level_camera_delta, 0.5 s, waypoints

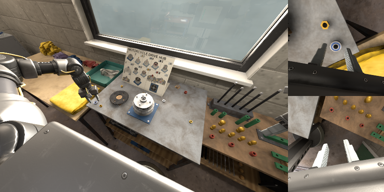R 477 354 136, 0 100 0, 98 0 18, 39. L -378 571 456, -1 100 0, -94 0 -34, 46. Base. Head 22 49. Camera 605, 0 75 66, 100 0 0

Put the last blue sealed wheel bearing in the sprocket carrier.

R500500500 L500519500 B500500500
